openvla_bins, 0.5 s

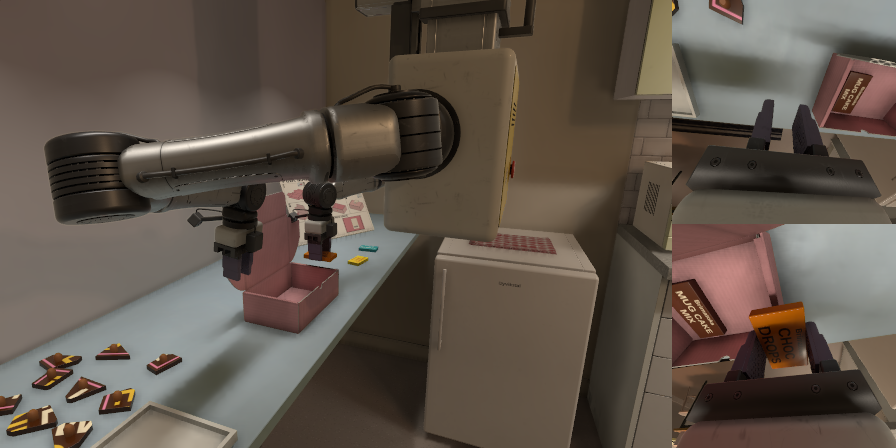R -46 85 1159, 0 97 25, 40 -23 89, 49. L -208 98 842, -13 95 30, 40 -23 89, 26. Base. Camera 1347, 0 -97 -24

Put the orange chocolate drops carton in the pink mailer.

93 146 83 128 129 128 126 128 128 128 128 128 128 71 128 128 128
